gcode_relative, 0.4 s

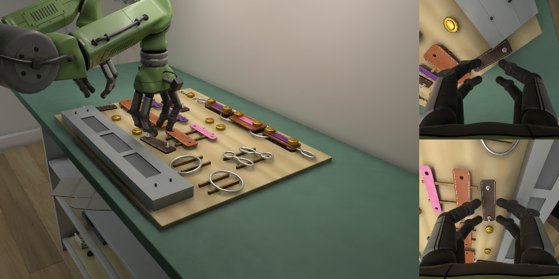R 408 -91 60, 0 0 -100, -99 -14 0, 26, tips 18 -21 147, 18 21 146, -18 21 146, -18 -21 147. L 386 209 65, 3 4 -100, -76 65 0, 29, tips 18 23 147, 18 -22 146, -18 -21 147, -18 22 147. Base. Camera -8 -856 442, 54 72 -43, 81 -59 2

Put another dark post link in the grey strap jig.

T1 G91 G1 X0.0 Y0.0 Z0.0 A0.0 B0.0 C0.0 S26.8
T2 G91 G1 X1.7 Y-4.6 Z0.0 A-0.5 B0.9 C-19.6 S24.8
T2 M100 (thumb) 0.0 -2.0 1.7
T2 M100 (index) 0.0 -4.6 1.5
T2 M100 (middle) 0.0 -4.4 1.6
T2 M100 (ring) 0.0 4.7 1.5
